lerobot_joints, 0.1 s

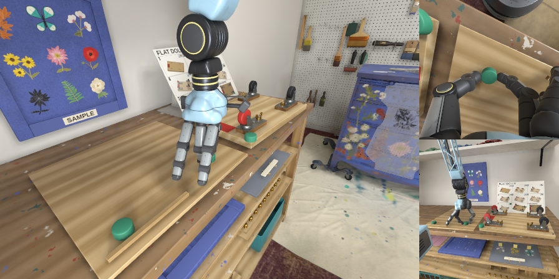R joints 23 34 12 124 -13 24 -99, 577 -89 33, 0 0 -100, -15 99 0, 33, tips 0 -30 176, 30 124 157, 0 27 178, -30 124 157. Torso joints 497. Base. Camera 357 304 321, 42 -77 -48, -89 -46 -4
{"j1.pos": 23.2, "j2.pos": 33.8, "j3.pos": 12.2, "j4.pos": 123.8, "j5.pos": -13.3, "j6.pos": 23.6, "j7.pos": -99.4, "grip.pos": 22, "thumb_x.pos": 0.0, "thumb_y.pos": -29.5, "thumb_z.pos": 176.1, "index_x.pos": 30.3, "index_y.pos": 124.1, "index_z.pos": 157.1, "middle_x.pos": 0.0, "middle_y.pos": 26.5, "middle_z.pos": 178.2, "ring_x.pos": -30.3, "ring_y.pos": 124.3, "ring_z.pos": 157.1, "t1.pos": 496.8, "forward.pos": 0.0, "left.pos": 0.0, "turn_left.pos": 0.0}

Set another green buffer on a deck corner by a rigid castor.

{"j1.pos": 23.1, "j2.pos": 33.9, "j3.pos": 12.1, "j4.pos": 123.8, "j5.pos": -13.3, "j6.pos": 23.6, "j7.pos": -99.4, "grip.pos": 10, "thumb_x.pos": 0.0, "thumb_y.pos": -18.5, "thumb_z.pos": 172.2, "index_x.pos": 30.3, "index_y.pos": 117.1, "index_z.pos": 163.1, "middle_x.pos": 0.0, "middle_y.pos": 8.5, "middle_z.pos": 172.2, "ring_x.pos": -30.3, "ring_y.pos": 117.5, "ring_z.pos": 163.0, "t1.pos": 496.8, "forward.pos": -0.1, "left.pos": 0.0, "turn_left.pos": 0.0}
